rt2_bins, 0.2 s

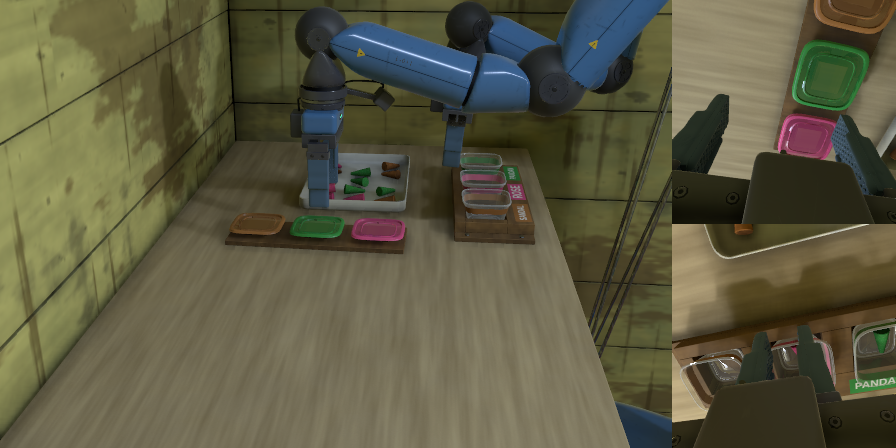R 408 -10 89, 8 0 -100, -3 -100 0, 25. L 600 215 107, 0 0 -100, 0 -100 0, 94. Base. Camera 444 1363 520, 11 -92 -38, -99 -12 -1

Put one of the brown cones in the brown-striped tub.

0 163 134 123 127 135 122 188 128 128 128 128 128 128 0 128 128 128
